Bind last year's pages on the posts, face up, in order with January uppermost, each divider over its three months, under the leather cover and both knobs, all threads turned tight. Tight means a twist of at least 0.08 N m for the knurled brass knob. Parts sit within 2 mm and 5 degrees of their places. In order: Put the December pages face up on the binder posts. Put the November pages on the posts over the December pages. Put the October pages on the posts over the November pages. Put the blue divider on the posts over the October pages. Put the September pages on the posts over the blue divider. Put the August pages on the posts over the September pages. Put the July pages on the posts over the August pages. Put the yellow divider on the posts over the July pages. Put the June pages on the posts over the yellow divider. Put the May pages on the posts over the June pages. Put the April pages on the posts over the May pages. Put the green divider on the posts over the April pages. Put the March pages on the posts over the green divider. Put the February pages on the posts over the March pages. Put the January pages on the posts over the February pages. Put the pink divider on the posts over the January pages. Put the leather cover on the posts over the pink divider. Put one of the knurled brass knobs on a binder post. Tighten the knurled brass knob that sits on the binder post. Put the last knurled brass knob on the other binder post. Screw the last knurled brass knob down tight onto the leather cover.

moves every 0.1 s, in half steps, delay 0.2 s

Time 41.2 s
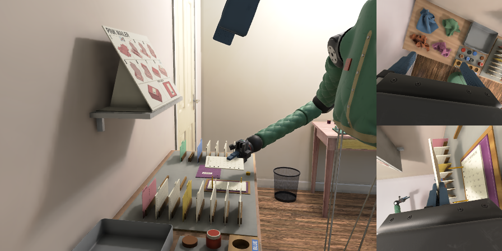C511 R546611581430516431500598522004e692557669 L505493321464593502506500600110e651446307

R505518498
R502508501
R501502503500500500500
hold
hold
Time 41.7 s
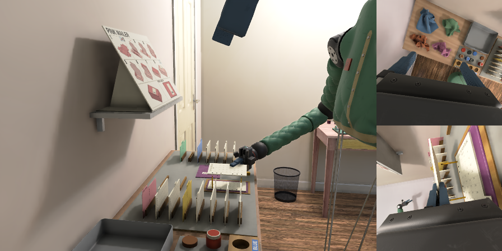C511 R549617578427514433504598517004e697565662 L505493321464593502506500600110e650447307

hold
R502500501
R501504503502500501500
R501508503
R501512503502498501500
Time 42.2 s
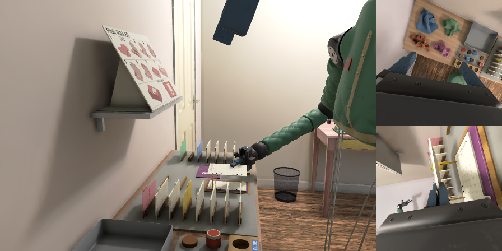C511 R549617578427515433504598517004e697565662 L505493321464593502506500600110e650446307

R503514504
R503516504
R503518502
R502518501
R502516501
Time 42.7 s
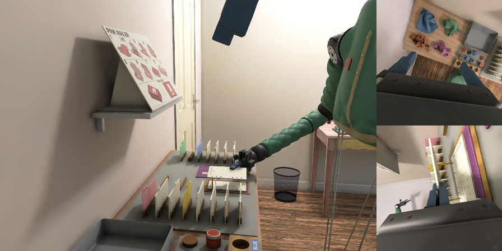C511 R548621578428515433503598519004e697566661 L505493321464593502506500600110e650446307

R502510501
R502504501
hold
hold
hold
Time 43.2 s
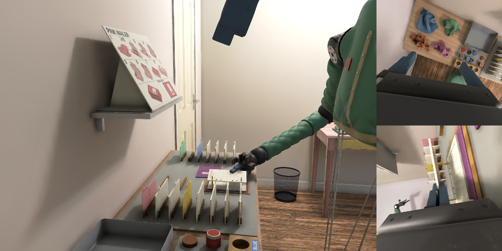C511 R548624578428515433503598519004e697569659 L505493321464593502506500600110e650447307

R502498501500500500540
R502498501500500500540
R502498501500500500540
R503498504500500500540
R503498504500500500525
hold
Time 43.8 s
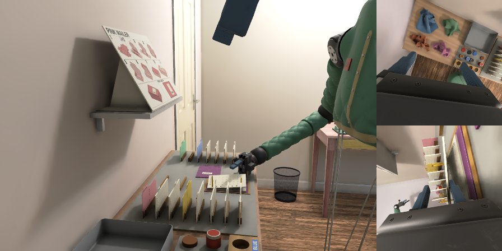C511 R548625578428515433503598519058e696569659 L505493321464593502506500600110e650446307

R502498501
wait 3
R504498505
R507498513
R512498527
R518498542
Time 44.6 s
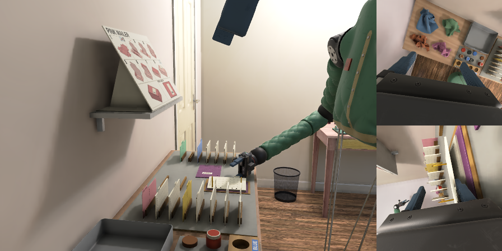C511 R549625579428516433503598519073e696568659 L505493321464593502506500600110e650446307

R522496551
R524494557
R521492548
R515492536
R509492521
